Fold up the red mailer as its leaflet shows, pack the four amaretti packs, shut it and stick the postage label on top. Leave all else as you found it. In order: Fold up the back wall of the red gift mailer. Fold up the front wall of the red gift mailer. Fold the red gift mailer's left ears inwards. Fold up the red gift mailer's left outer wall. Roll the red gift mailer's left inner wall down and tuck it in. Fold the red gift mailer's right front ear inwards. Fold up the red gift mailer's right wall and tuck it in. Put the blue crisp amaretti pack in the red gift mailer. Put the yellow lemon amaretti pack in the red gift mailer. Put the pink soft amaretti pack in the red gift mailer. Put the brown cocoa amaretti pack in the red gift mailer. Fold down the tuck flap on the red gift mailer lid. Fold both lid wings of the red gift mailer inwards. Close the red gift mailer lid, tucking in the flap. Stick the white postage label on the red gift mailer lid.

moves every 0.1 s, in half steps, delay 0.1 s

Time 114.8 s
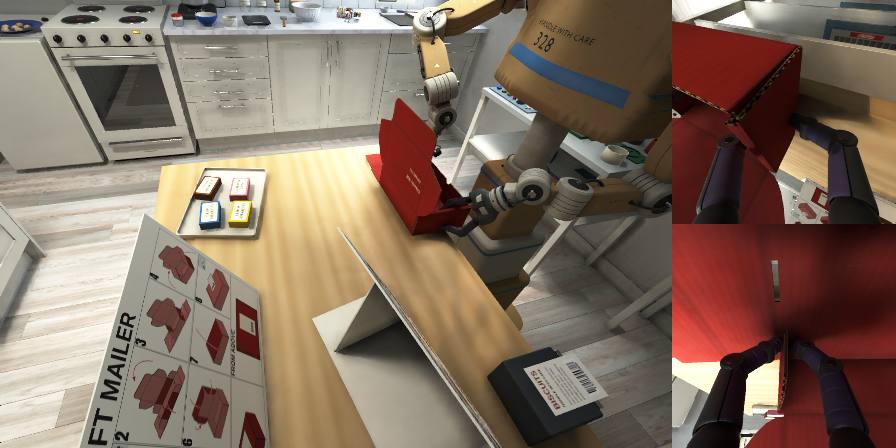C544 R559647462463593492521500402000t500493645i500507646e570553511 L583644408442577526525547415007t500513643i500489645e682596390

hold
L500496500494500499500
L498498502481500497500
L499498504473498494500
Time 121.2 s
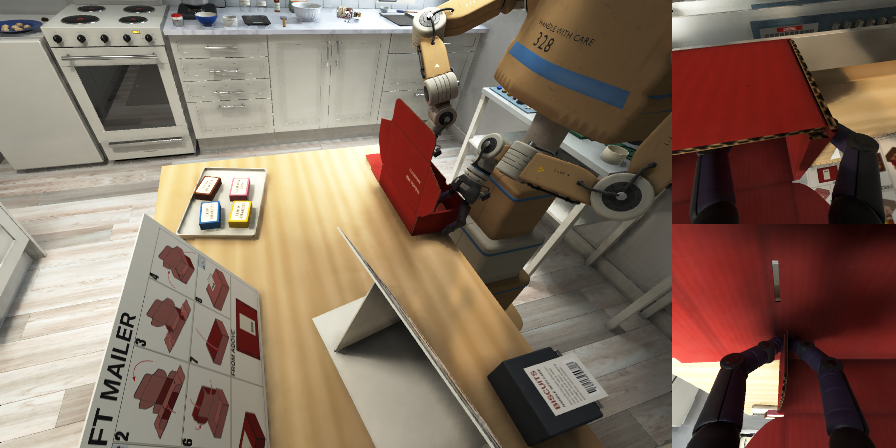C544 R559647462463593492521500402000t500493645i500507646e570553511 L581646410457587476527487405058t500538646i500464646e646587371

L506518497
L505516495497500496500i500496502
Li500495503
Li500494504
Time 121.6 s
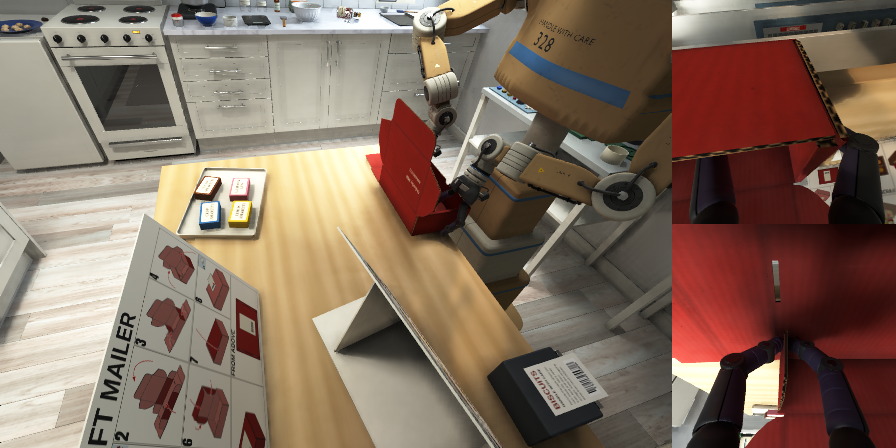C544 R559647462463593492521500402000t500493645i500507646e570553511 L580647410457587477528489405056t500538646i500466644e646587371

Rt500510496i500481491 Li500493504
R503498506502496500500t500503499i500494498 Li500492504
R503490508502494500500t500499500i500501500 Li500491504
R505484507500494498500t500497500i500503500
R509472505500494500500t500495499i500505499 Li500489505
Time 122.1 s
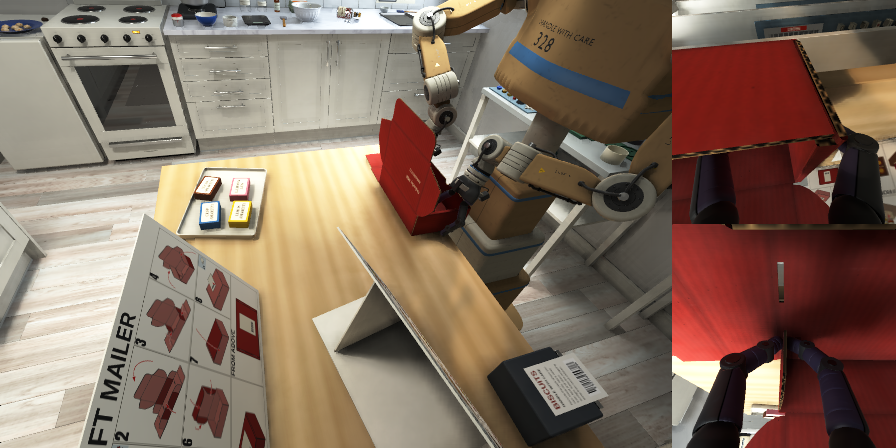C544 R559647463463593492523500403000t500492646i500508647e570552512 L580647410457587478528489405056t500538646i500466645e646587370

R521444507500496500500t500482499i500519499 Li500488505
R533416507498498500500t500475500i500528500e483446494 Li500487504
R541412514494496499500t500478501e480438503 Li500486504
R544426522488494498500e483462533 Li500485503
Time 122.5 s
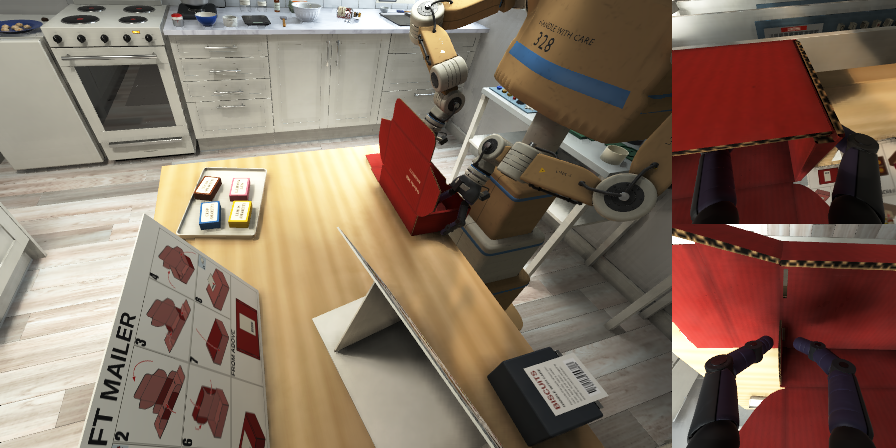C544 R564636464464593489526499404033t500474645i500524646e567546513 L581647410457587478528489404055t500538646i500466646e646587370

R543452528477490497500e486488573
R541472530469486498500t500498500 Li500484503
R543482530465484497500 Li500484503
R545486528465484497500 Li500483503
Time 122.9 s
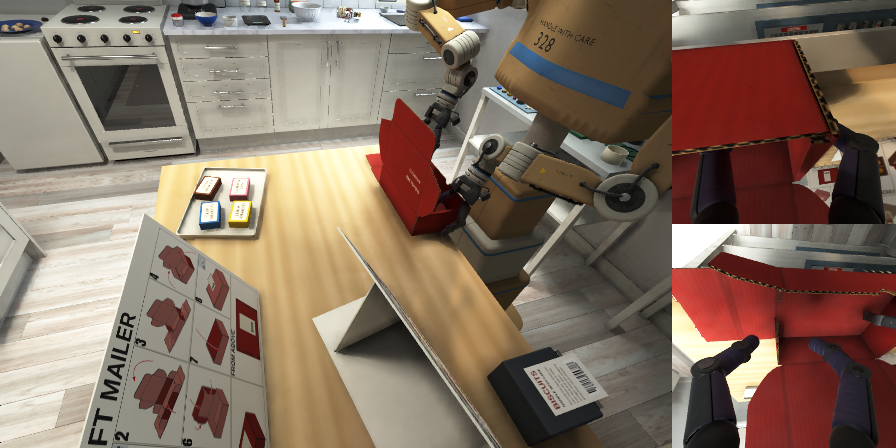C544 R573625469466590472534484407058t500462646i500537646e564542527 L581647410457587478528490404056t500538646i500465646e646587370

R541488528465486499500
R536488527468488501500 Li500482503
R530486528466488503500 Li500481502
R530488528462488506500 Li500480502
